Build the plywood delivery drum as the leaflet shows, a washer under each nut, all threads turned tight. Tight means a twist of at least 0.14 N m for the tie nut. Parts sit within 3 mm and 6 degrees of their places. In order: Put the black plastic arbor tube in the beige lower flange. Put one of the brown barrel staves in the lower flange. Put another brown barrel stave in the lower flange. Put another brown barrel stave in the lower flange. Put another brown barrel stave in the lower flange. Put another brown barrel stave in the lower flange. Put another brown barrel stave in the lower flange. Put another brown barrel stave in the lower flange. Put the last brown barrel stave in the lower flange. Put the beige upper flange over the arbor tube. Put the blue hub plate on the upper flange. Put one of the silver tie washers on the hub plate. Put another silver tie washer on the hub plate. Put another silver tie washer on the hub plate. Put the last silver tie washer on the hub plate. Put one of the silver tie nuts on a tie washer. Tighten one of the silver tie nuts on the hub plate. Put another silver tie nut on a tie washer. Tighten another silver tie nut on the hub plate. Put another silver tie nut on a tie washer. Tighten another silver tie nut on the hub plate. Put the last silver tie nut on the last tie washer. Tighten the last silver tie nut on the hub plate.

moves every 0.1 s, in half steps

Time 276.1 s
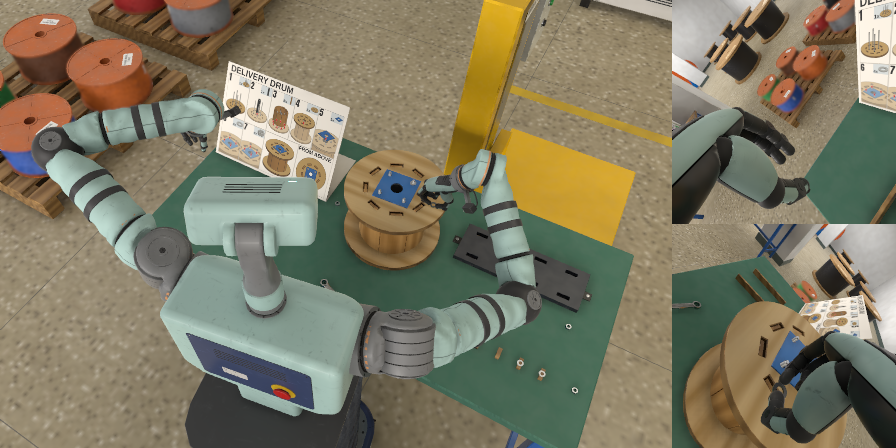C555 R554760446499600500413500549004t515526591i515549592m505537557e588744370 L411734473500600500573500431027t513480604i518441605m503441605e361687423

R481482528501500498500
R480484530
R480488530
R478490529
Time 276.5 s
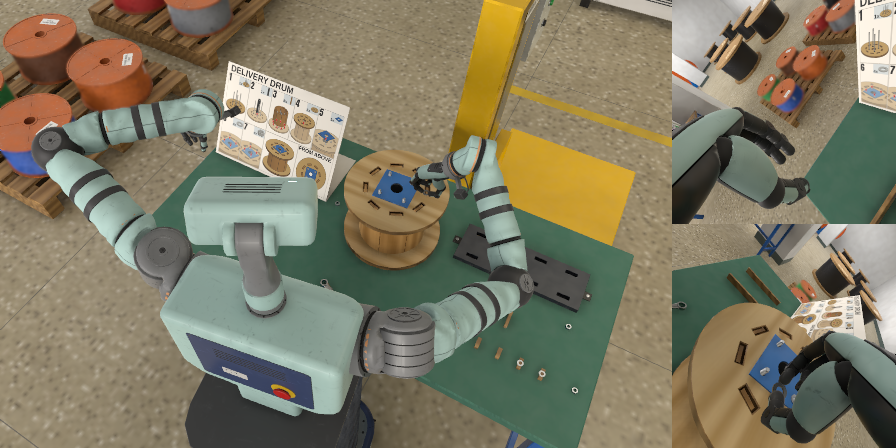C555 R549757453500600499413500549004t515526591i515549592m505537557e585741377 L411734473500600500573500431027t513480604i518441605m503441605e361687423

R477492531
R479496532
R480500530
R480502530
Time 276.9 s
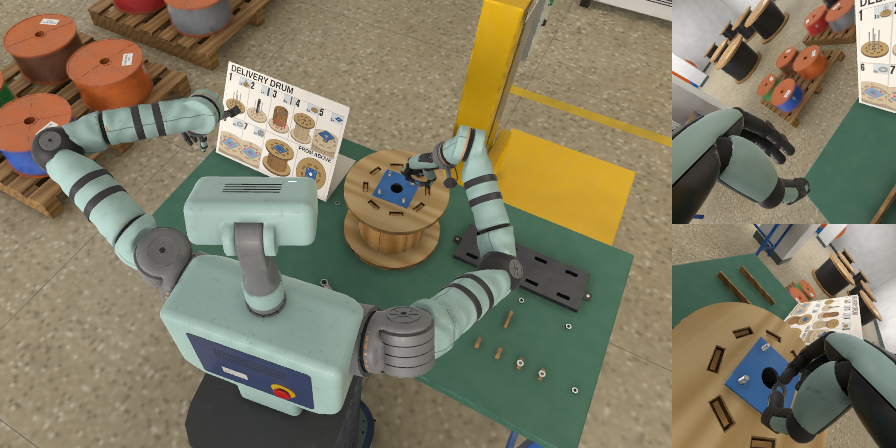C555 R545757459500600499413500549004t515526591i515549592m505537557e580739384 L411734473500600500573500431027t513480604i518441605m503441605e361687423

R480504530
R480510530
R481510528e468504528
R481512528e468504527
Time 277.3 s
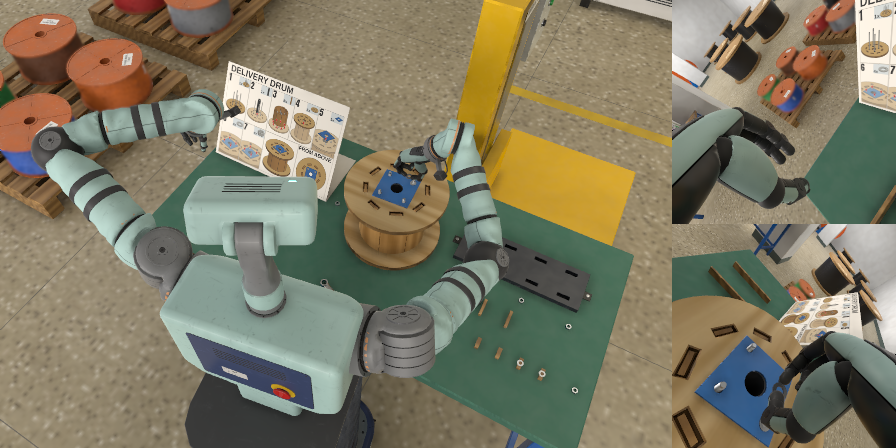C555 R540760468500600499413500549004t515526591i515549592m505537557e574739390 L411734473500600500573500431027t513480604i518441605m503441605e361687423

R481514528
R482514527
R482512527
R481514528
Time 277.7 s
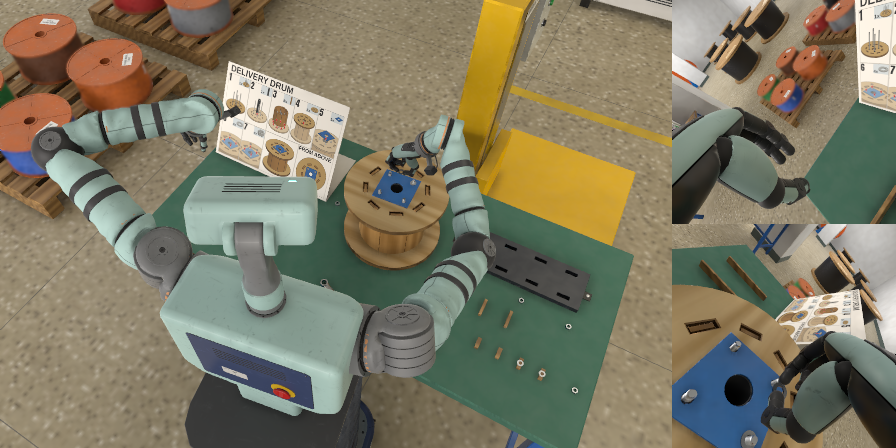C555 R536764475500600499413500549004t515526591i515549592m505537557e568738396 L411734473500600500573500431027t513480604i518441605m503441605e361687423

R481514528
R482512527
R485510521
R492506512
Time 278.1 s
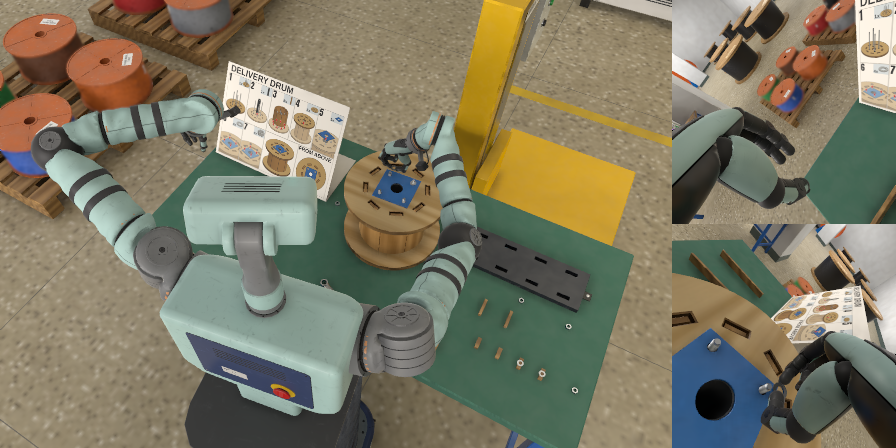C555 R532767481500600499413500549004t515526591i515549592m505537557e562737401 L411735473500600500573500431027t513480604i518441605m503441605e361687423

hold
hold
R502496496
hold
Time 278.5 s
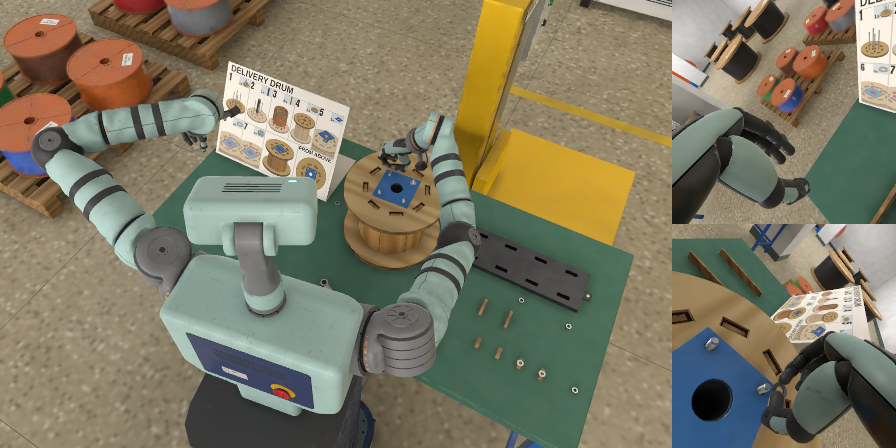C555 R532767481500600500413500549004t515526591i515549592m505537557e561737401 L411734473500600500573500431027t513480604i518441605m503441605e361687423

R500498496
R496502494
R496506491
R496506491
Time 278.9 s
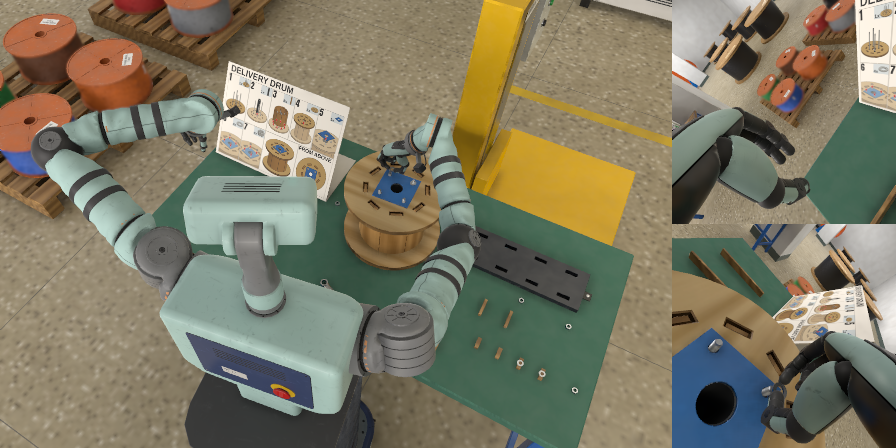C555 R532768480500600500413500549004t515526591i515549592m505537557e561738400 L411734473500600500573500431027t513480604i518441605m503441605e361687423

R496506491
R496506494
R498502499
hold
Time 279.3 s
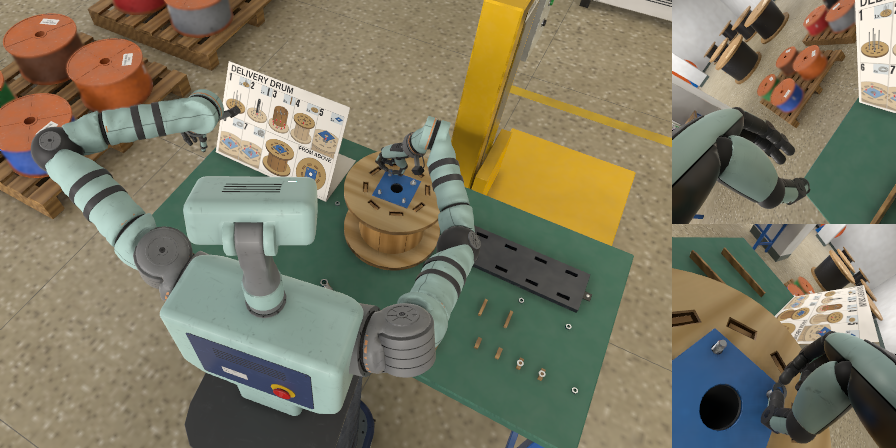C555 R531770480500600500413500549004t515526591i515549592m505537557e561739400 L411734473500600500573500431027t513480604i518441605m503441605e361687423

R501498498
hold
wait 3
R503498495
hold
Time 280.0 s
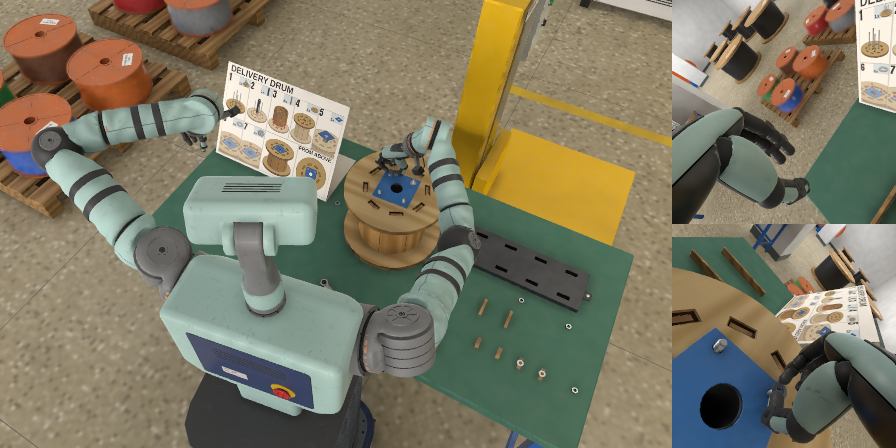C555 R531770480500600500413500549004t515526591i515549592m505537557e561739400 L411734473500600500573500431027t513480604i518441605m503441605e361687423

R503496495
hold
hold
hold
R498498499
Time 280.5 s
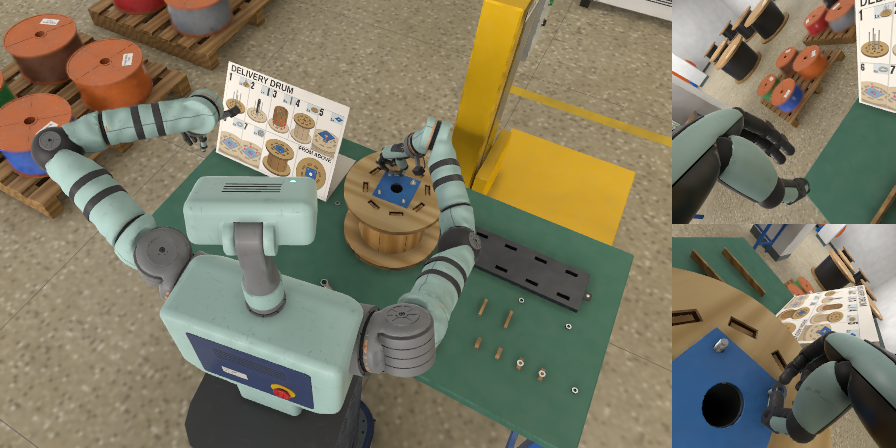C555 R531770480500600500413500549004t515526591i515549592m505537557e561739400 L411734473500600500573500431027t513480604i518441605m503441605e361687423

hold
R498498499
R500500500
R501500498
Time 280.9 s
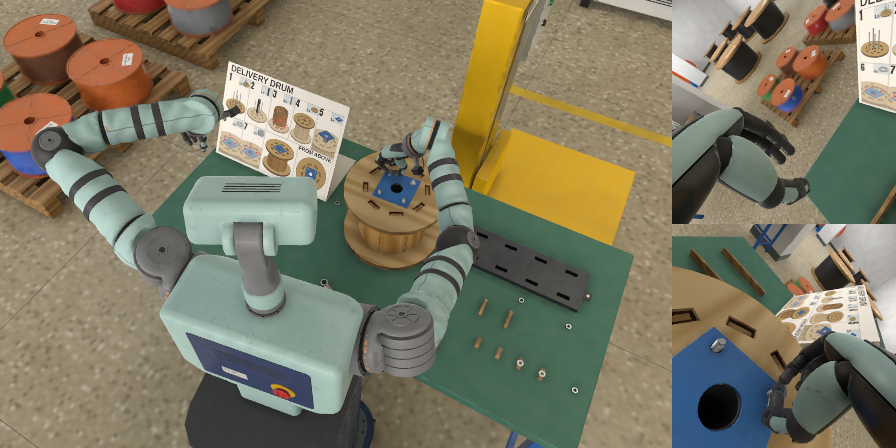C555 R531771480500600500413500549004t515526591i515549592m505537557e561739400 L411734473500600500573500431027t513480604i518441605m503441605e361687423

R499500497
hold
hold
R501498498
R502500496
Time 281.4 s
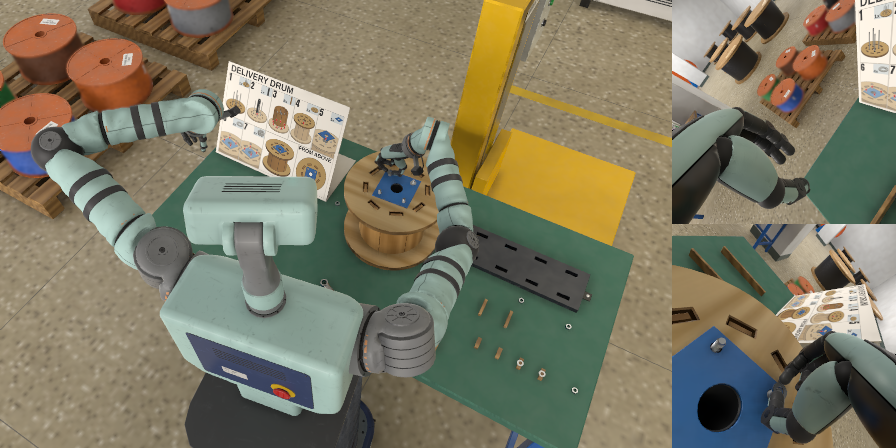C555 R530771481500600500413500549004t515526591i515549592m505537557e560739400 L411734473500600500573500431027t513480604i518441605m503441605e361687423

R500502496
R502504496
R502504496
R500504496
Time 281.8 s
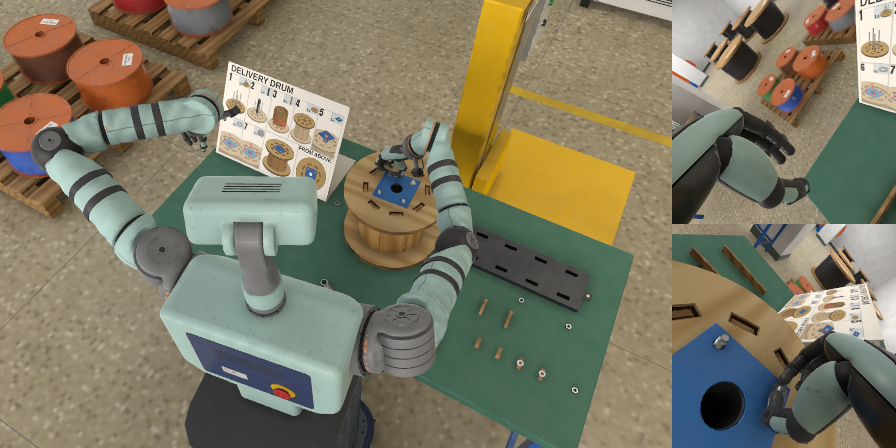C555 R530773480500600500413500549004t515526591i515549592m505537557e560740400 L411734473500600500573500431027t513480604i518441605m503441605e361687423

R500504496
R501504498
hold
hold
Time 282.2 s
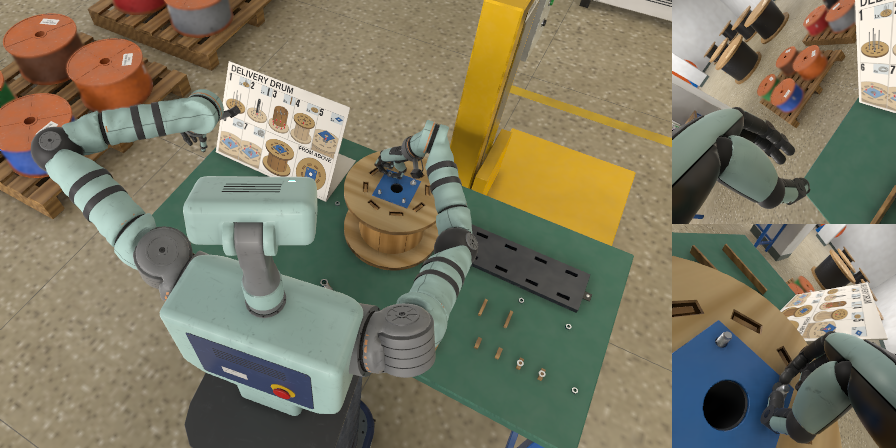C555 R530774481500600500413500549005t515526591i515549592m505537557e560740400 L411734473500600500573500431027t513480604i518441605m503441605e361687423

hold
Rt500501500i500499500
Rt500499500i500501500
Rt500498500i500502500
Rt500497500i500503500
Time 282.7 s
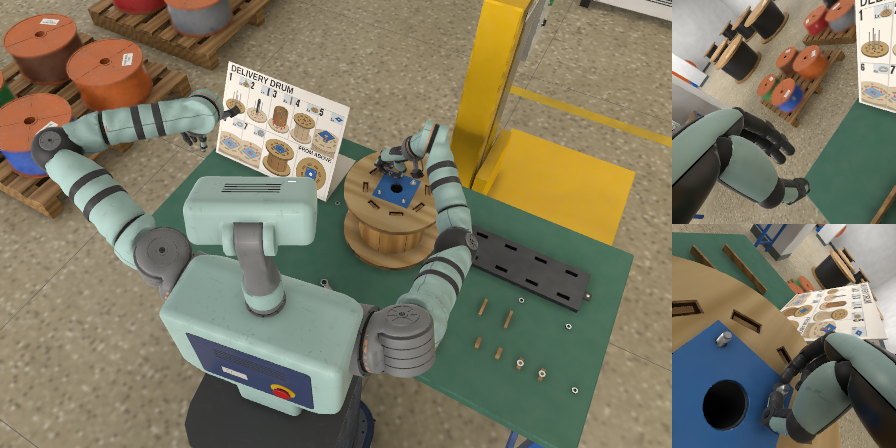C555 R530774481500600500413500549005t515525591i515550591m505537557e560740400 L411734473500600500573500431027t513480604i518441605m503441605e361687423

Rt500497500i500503500
Rt499495500i499504500
Ri499504500
Ri499504500
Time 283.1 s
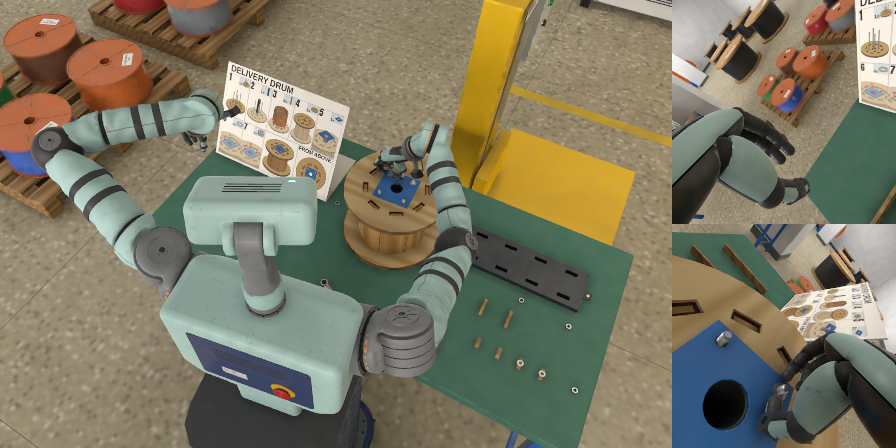C555 R530774481500600500413500549011t515522591i515553591m505537557e560740400 L411734473500600500573500431027t513480604i518441605m503441605e361687423

Rt500499500
hold
R502496496t500501500m500500505
R502492496t500502500i500498500m500500504
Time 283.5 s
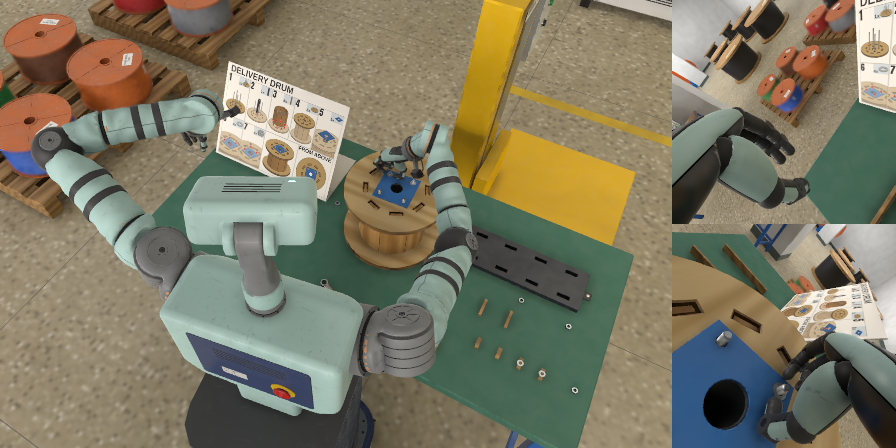C555 R531774481500600500413500549013t514520591i514556591m505536560e560740400 L411734473500600500573500431027t513480604i518441605m503441605e361687423

R505478491t500502499m500500501
R508464484t500502499m500500498
R516466472t500502500i500501500m500500502
R526474462
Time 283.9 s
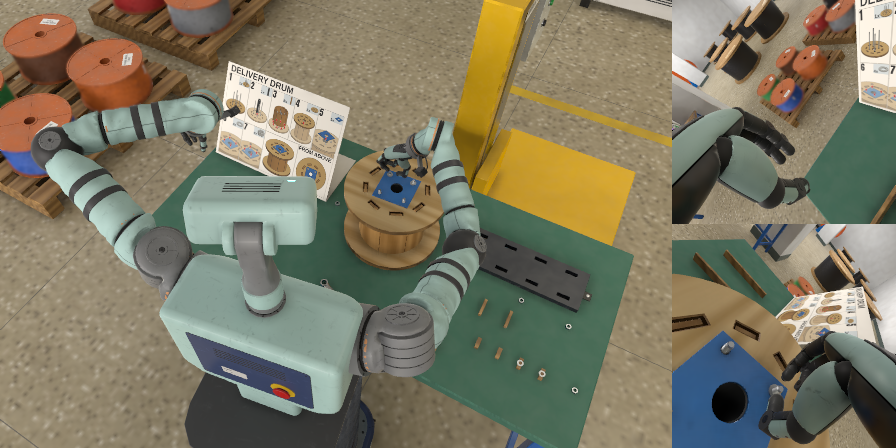C555 R533768477500600500413500549010t514523590i515555591m505536561e564740398 L411735473501600500573500431027t513480604i518441605m503441605e361687423

R540482444
R551486427
R562488415497500501500e561522434
R570488403e562520424
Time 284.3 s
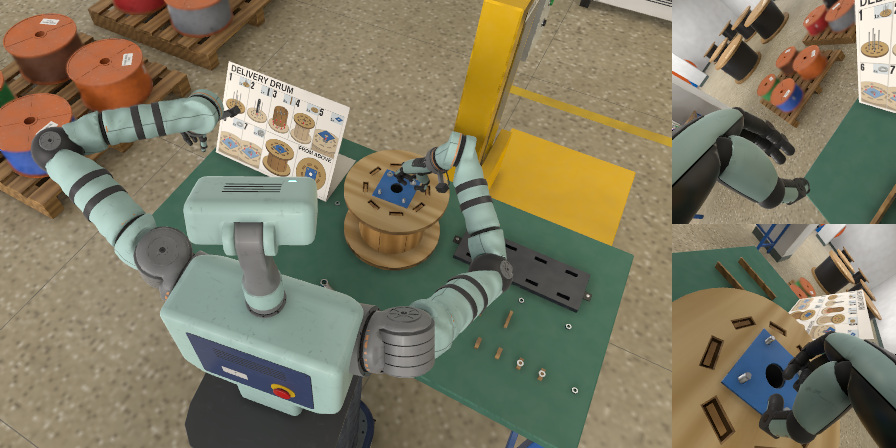C555 R543765463500600500413500549010t514523590i515556591m505536563e577744386 L411734473501600500573500431027t513480604i518441605m503441605e361687423

R572486400
R570486399
R571488397
R572490400
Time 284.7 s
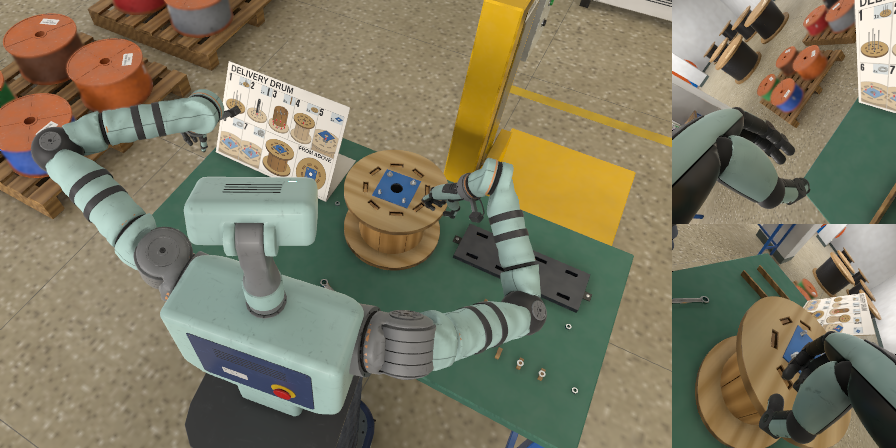C555 R560762438500600500413500549010t514523590i515556591m505536563e590745365 L411734473500600500573500431027t513480604i518441605m503441605e361687423

R572500400
R569512401
R567528404e516502398
R566544406e505506402
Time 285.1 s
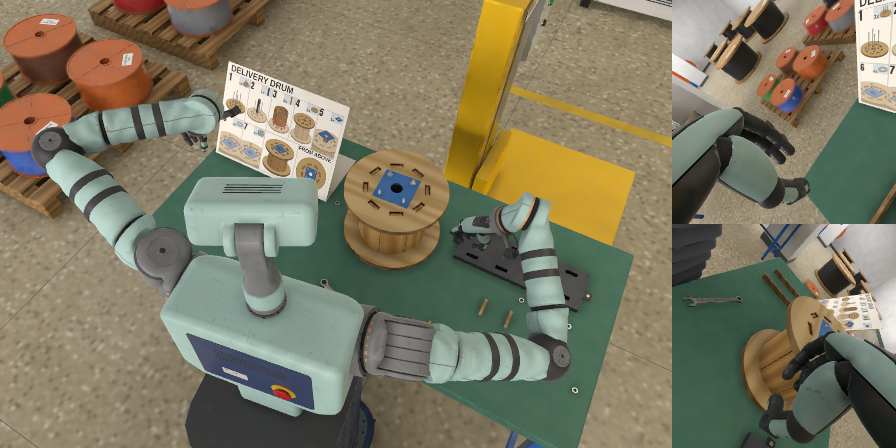C555 R575767417500600500413500549010t514523590i515556591m505536563e596745342 L411734473500600500573500431027t513480604i518441605m503441605e361687423

R563554409e499506405
R560562414
R559564416
R559564416
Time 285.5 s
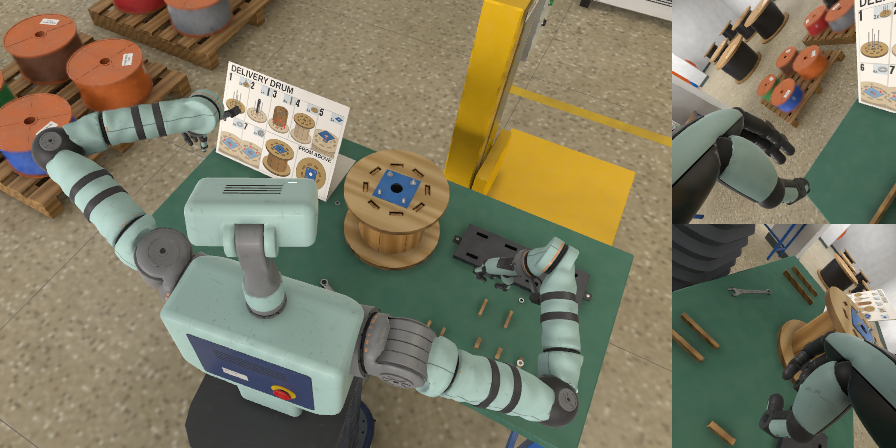C555 R588781398500600500413500549010t514523590i515556591m505536563e595746321 L411734473500600500573500431027t513480604i518441605m503441605e361687423

R559566416
R560566414
R560564414
R556564417
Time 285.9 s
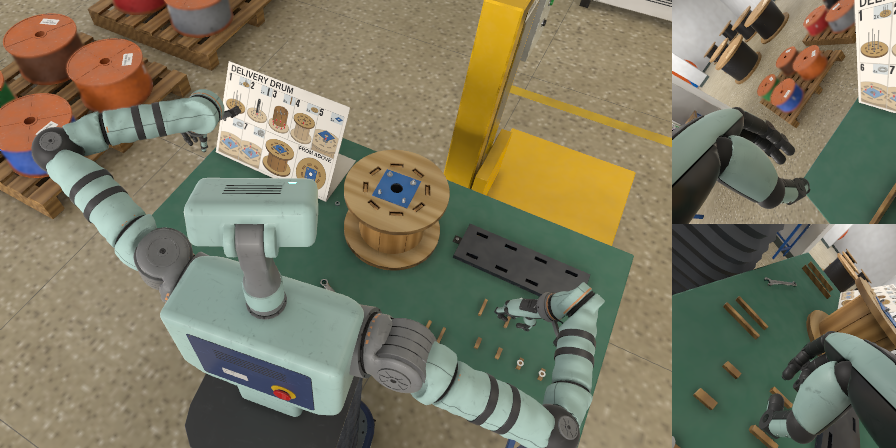C555 R601796379499600500413499549010t514523590i515556591m505536563e591745308 L411734473500600500573500431027t513480604i518441605m503441605e361687423

R552558425
R544550437e489508483
R530540455
R516534472
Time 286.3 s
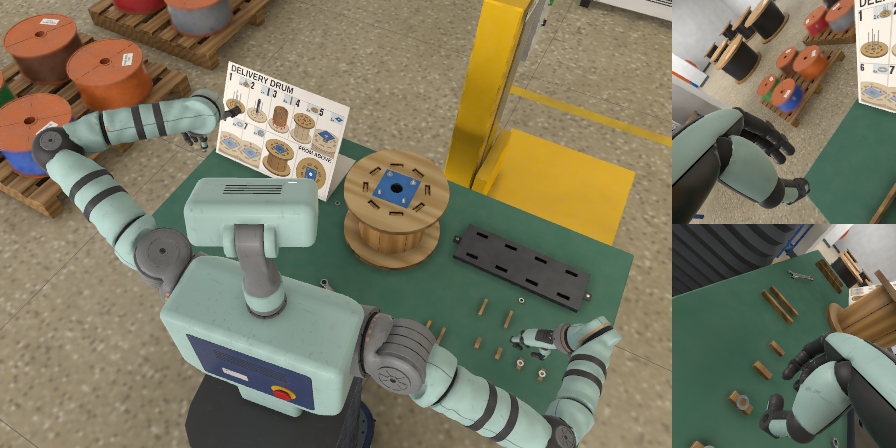C555 R610807368499600500413500549010t514523590i515556591m505536563e589746304 L411734473500600500573500431027t513480604i518441605m503441605e361687423

R508536484
R505534489
R503518495
R499504497
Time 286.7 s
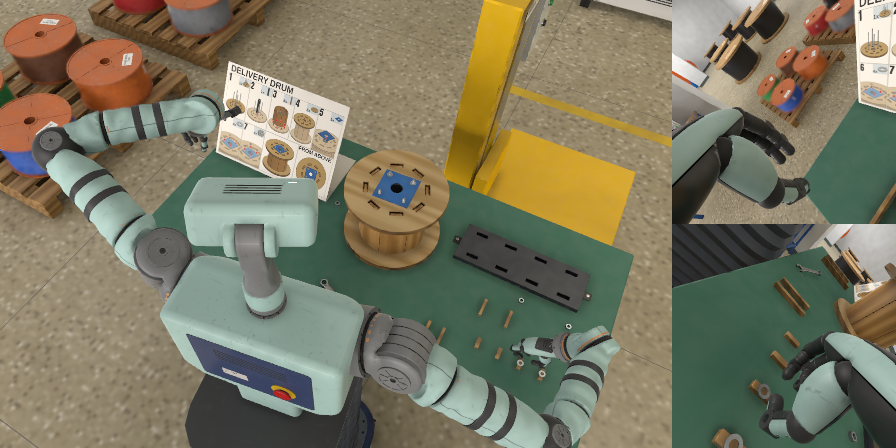C555 R611813366500600499413500549010t514523590i515556591m505536563e588748305 L411734473500600500573500431027t513480604i518441605m503441605e361687423

hold
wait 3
R497496501
hold
hold
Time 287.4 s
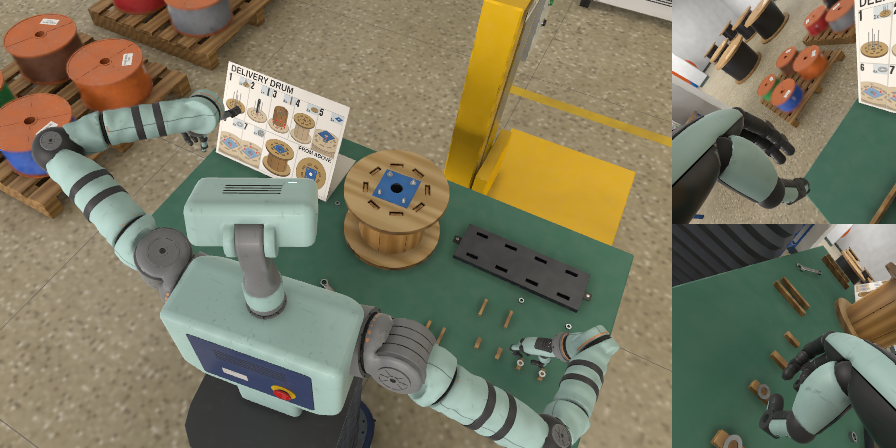C555 R611813366500600499413500549010t514523590i515556591m505536563e588748305 L411734473500600500573500431027t513480604i518441605m503441605e361687423

hold
R492512503502500501500
R490526506503500504500
R494524504
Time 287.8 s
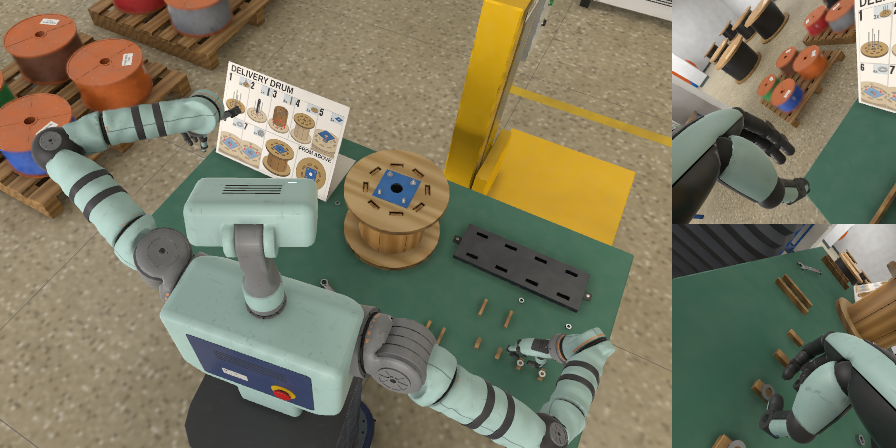C555 R610816367498600500413499549010t514523590i515556591m505536563e588751306 L411734473500600500573500431027t513480604i518441605m503441605e361687423

R496516500502500501500
R496514498
R498512499500500500500
R498506499
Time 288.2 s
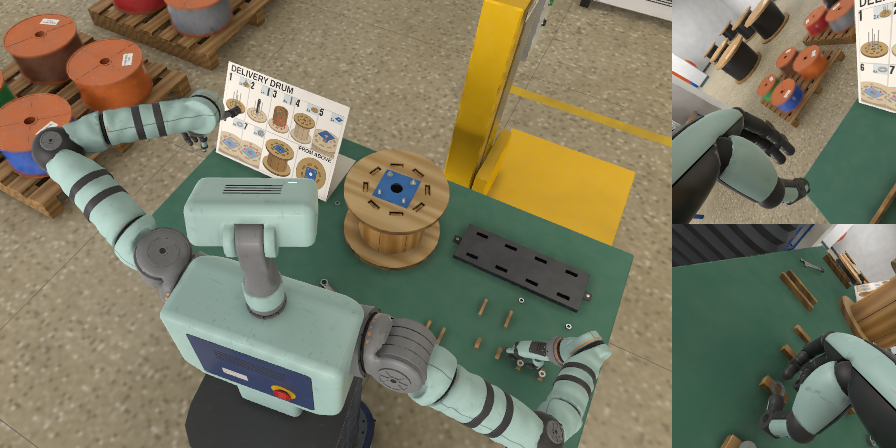C555 R609820367498600501413498549010t514523590i515556591m505536563e587753307 L411734473500600500573500431027t513480604i518441605m503441605e361687423

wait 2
Rt500502500i500498500
Rt500504500i500496500
Rt500504500i500496500
Rt500503500i500495500
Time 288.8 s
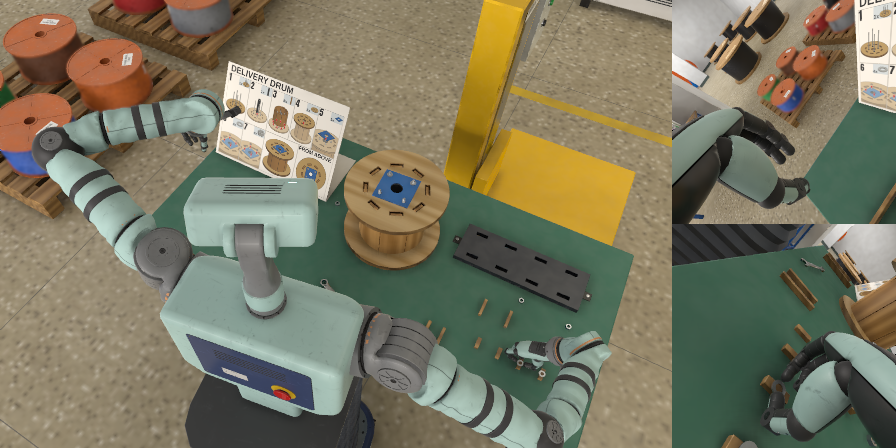C555 R609820367498600501413498549006t514526590i515553591m505536563e587753307 L411734473500600500573500431027t513480604i518441605m503441605e361687423

Rt500502500i500495500
Rt500497500i500499500
Rt500500499i500499499m500500498
Rm500500497
Rt500502499i500498499
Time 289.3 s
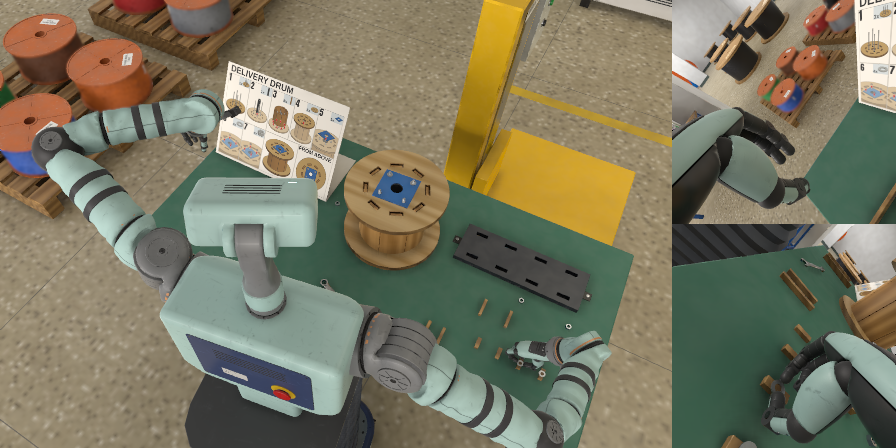C555 R609820367498600501413498549005t514526590i515550591m505536561e587753307 L411734473500600500573500431027t513480604i518441605m503441605e361687423

Rm500500497
hold
R498496499m500500498
hold
R499494497
R499490497
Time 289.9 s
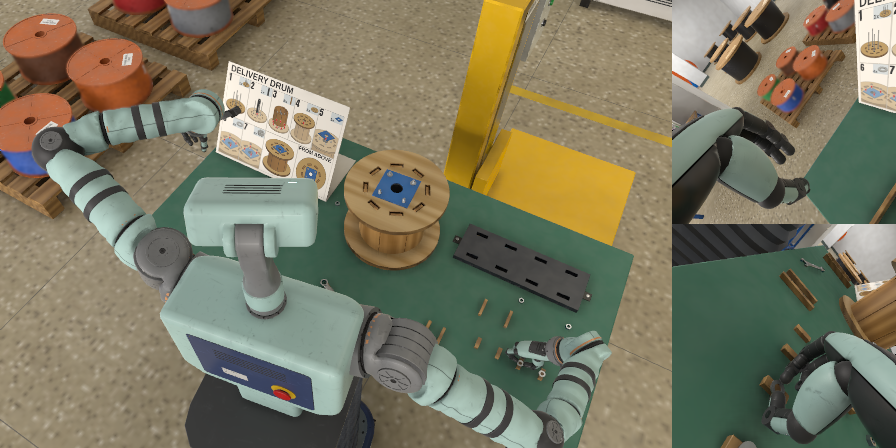C555 R609820367498600501413498549005t514526590i515550591m505536558e587753307 L411734473500600500573500431027t513480604i518441605m503441605e361687423

R498486499
R498484499
R498482499
R498480499
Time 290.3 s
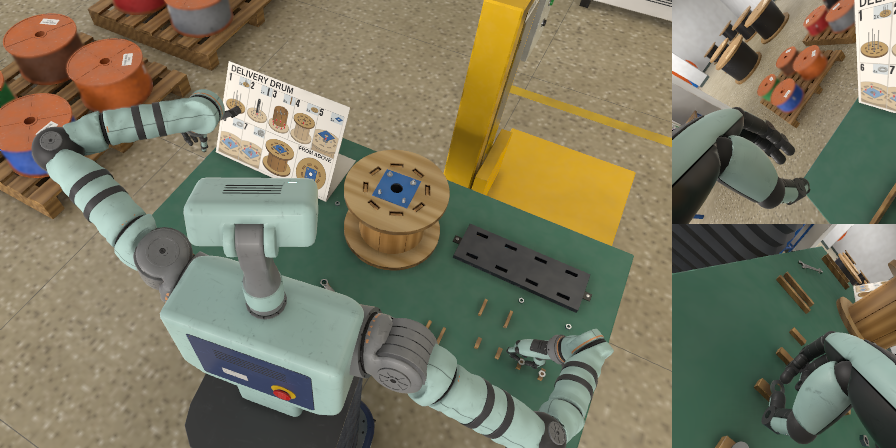C555 R609818367498600501413498549005t514526590i515550591m505536558e588751306 L411734473500600500573500431027t513480604i518441605m503441605e361687423

R498476499
R498474499
R498482499
hold
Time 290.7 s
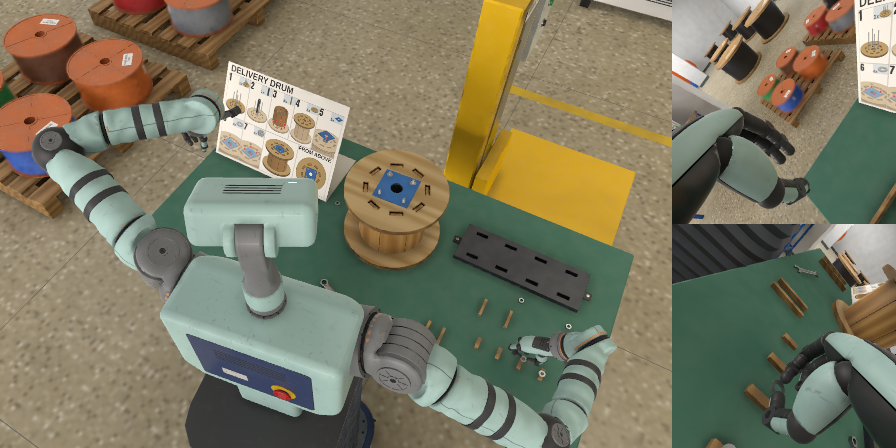C555 R609813367498600501413498549005t514526590i515550591m505536558e588749305 L411734473500600500573500431027t513480604i518441605m503441605e361687423

hold
hold
R489490508
R479482519
R476478524
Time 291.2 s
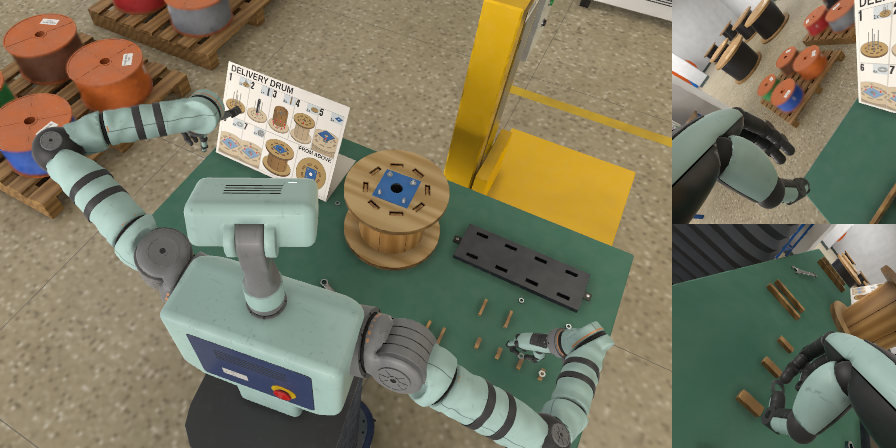C555 R607812370498600500413498549005t514526590i515550591m505536558e588749305 L411734473500600500573500431027t513480604i518441605m503441605e361687423

R476478524
R476478524e498508504
R476478524
R476480524
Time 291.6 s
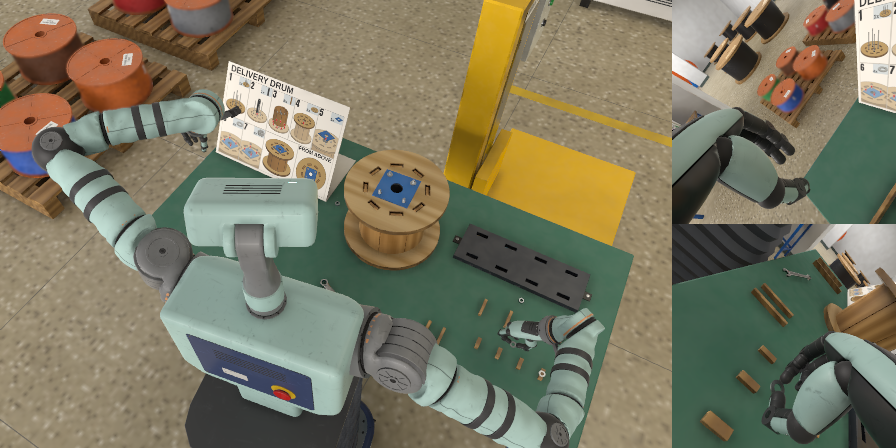C555 R602808375498600500413498549005t514526590i515550591m505536558e588750306 L411734473500600500573500431027t513480604i518441605m503441605e361687423

R477480522
R477480522
R476478524
R476478524
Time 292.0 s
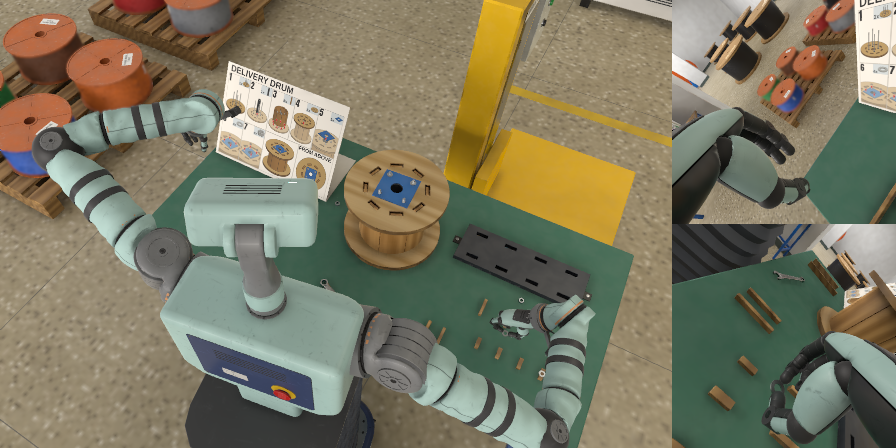C555 R598804380498600500413498549005t514526590i515550591m505536558e589750308 L411734473500600500573500431027t513480604i518441605m503441605e361687423

R477478522
R477480522
R477480522
R477478522500500500500
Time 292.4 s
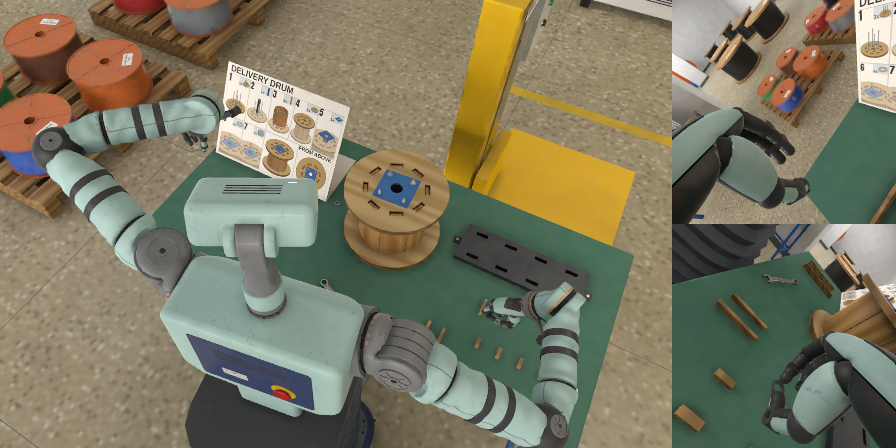C555 R593800386498600500413498549005t514526590i515550591m505536558e589751310 L411734473500600500573500431027t513480604i518441605m503441605e361687423

R478478525
R476480524
R477480522
R477480522
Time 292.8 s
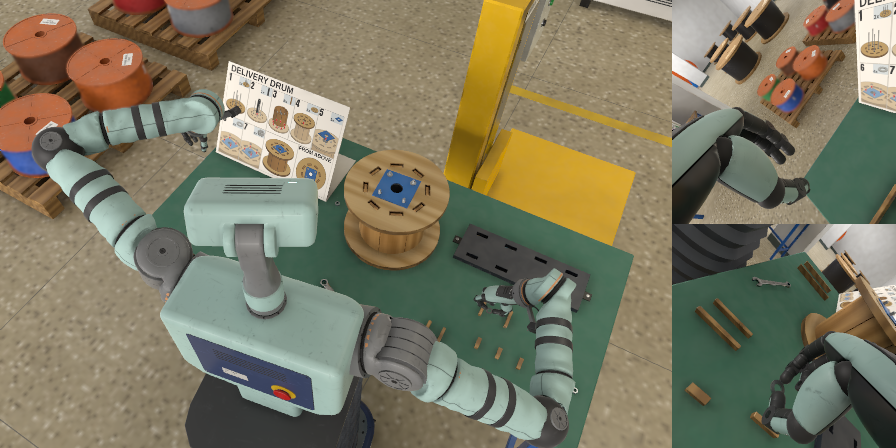C555 R588796391498600500413498549005t514526590i515550591m505536558e590751314 L411734473500600500573500431027t513480604i518441605m503441605e361687423

R476480524
R476478524
R479478523e500510522
R477480522
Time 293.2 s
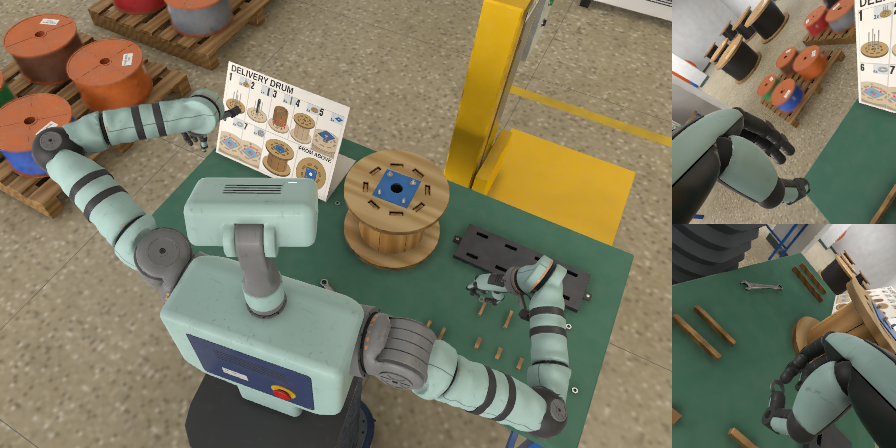C555 R583792398498600500413499549005t514526590i515550591m505536558e591752318 L411734473500600500573500431027t513480604i518441605m503441605e361687423

R476480524
R477480522501500498500
R477480522
R477478522
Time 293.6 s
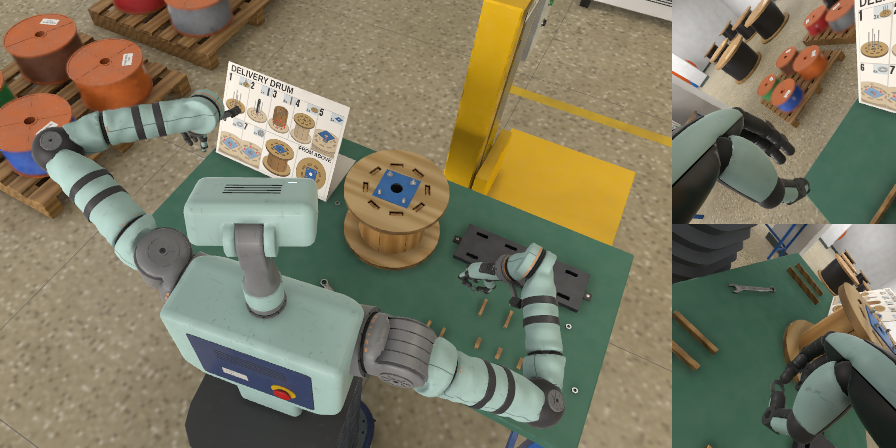C555 R578788403499600500413499549005t514526590i515550591m505536558e592753323 L411734473500600500573500431027t513480604i518441605m503441605e361687423

R477478522
R476480524
R478480525
R477480522
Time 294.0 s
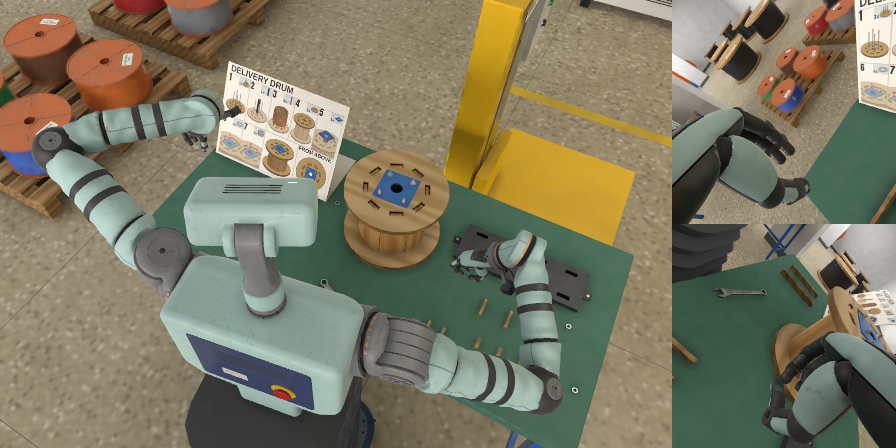C555 R574784409499600500413499549005t514526590i515550591m505536558e592753329 L411734473500600500573500431027t513480604i518441605m503441605e361687423

R477478522
R477478522
R477480522
R479480523500500500500
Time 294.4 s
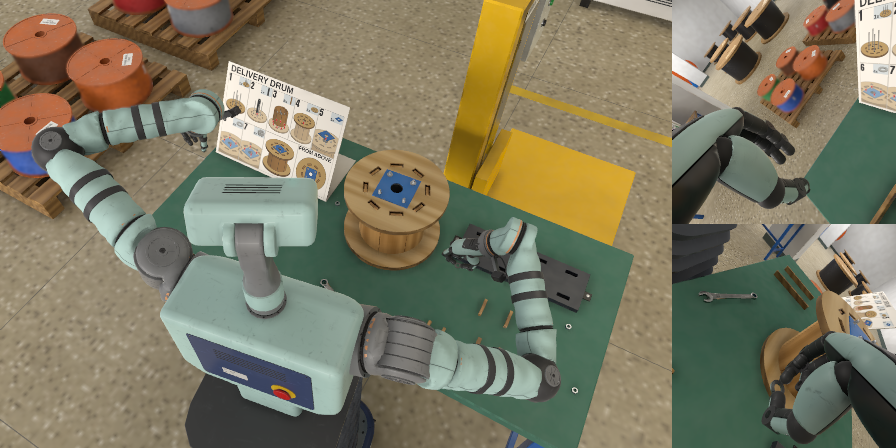C555 R569780414499600500413499549005t514526590i515550591m505536558e592753335 L411734473500600500573500431027t513480604i518441605m503441605e361687423

R479480523
R476480524
R477480522
R477478522
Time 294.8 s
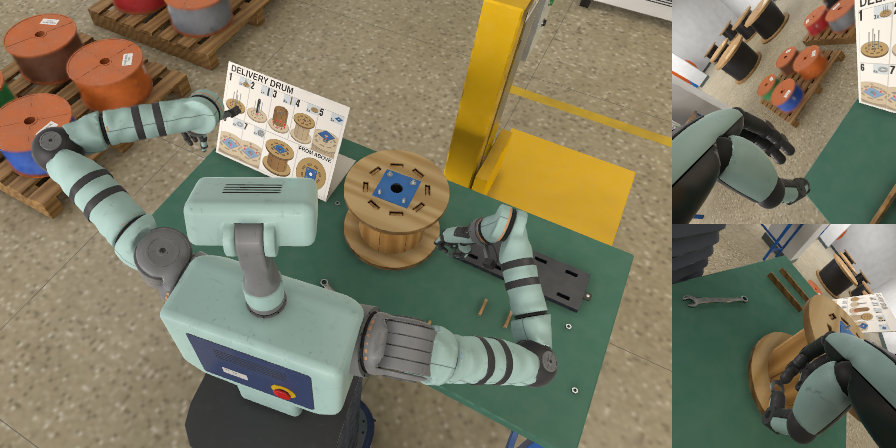C555 R564776420499600500413500549005t514526590i515550591m505536558e592753342 L411734473500600500573500431027t513480604i518441605m503441605e361687423

R477478522
R477480522
R479480523
R479480523
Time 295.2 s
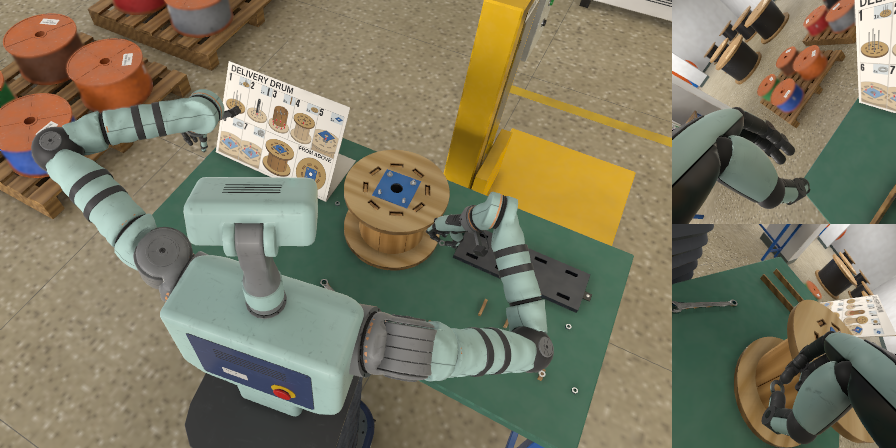C555 R559772426499600500413500549005t514526590i515550591m505536558e592752349 L411734473500600500573500431027t513480604i518441605m503441605e361687423

R477480522
R477480522
R477480522
R476480524e488500537
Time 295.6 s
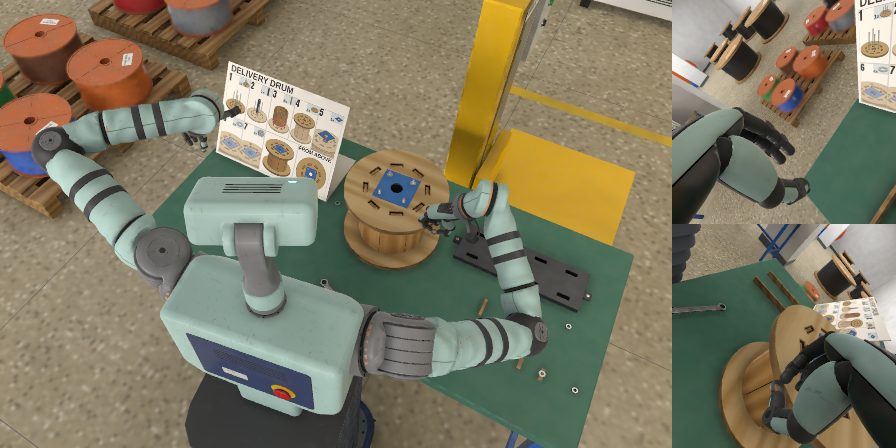C555 R554768431499600500413500549005t514526590i515550591m505536558e590751357 L411734473500600500573500431027t513480604i518441605m503441605e361687423

R476482524e487498538
R476484524501500498500e489496535
R476486524
R476488524
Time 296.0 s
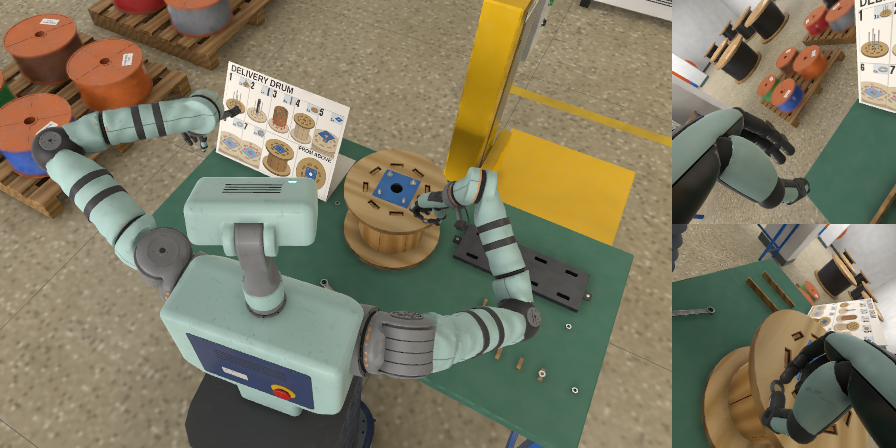C555 R549765437500600500413500549005t514526590i515550591m505536558e588750364 L411734473500600500573500431027t513480604i518441605m503441605e361687423

R476488524
R476490526
R476492526
R476494526
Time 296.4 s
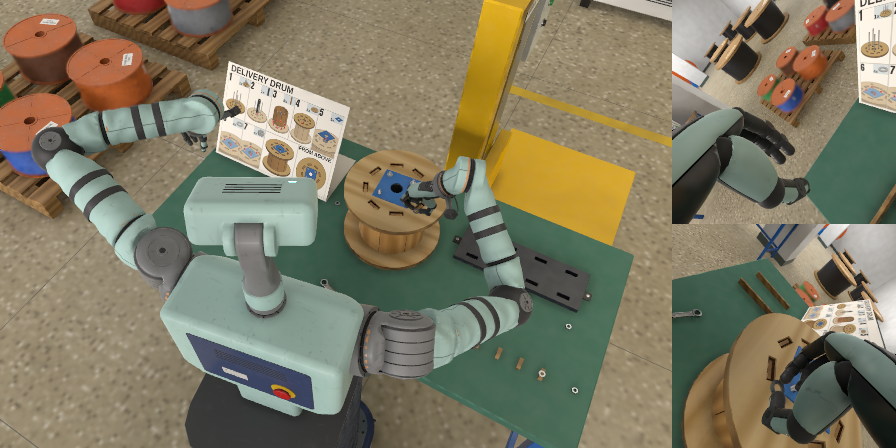C555 R544763444500600499413500549005t514526590i515550591m505536558e585749371 L411734473500600500573500431027t513480604i518441605m503441605e361687423

R476494526
R476496526
R476498526
R476502524
